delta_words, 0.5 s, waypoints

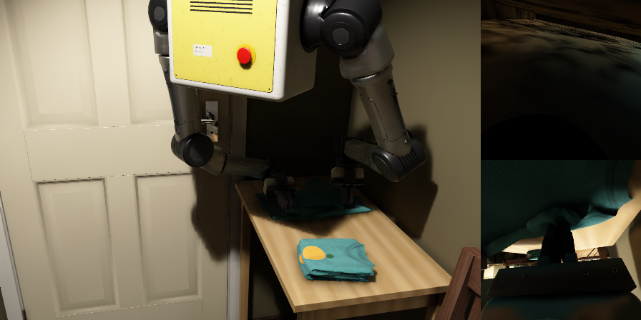R 355 621 1227, -2 88 -48, 100 0 -3, 5. L 156 609 1173, 21 22 -95, 98 0 22, 4. Base. Camera 1438, 1 37 93, 100 -2 0

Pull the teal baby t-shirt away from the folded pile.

R right 0 tipaway 0 open 32 L up 1 tipaway 0 open 24 B500500500
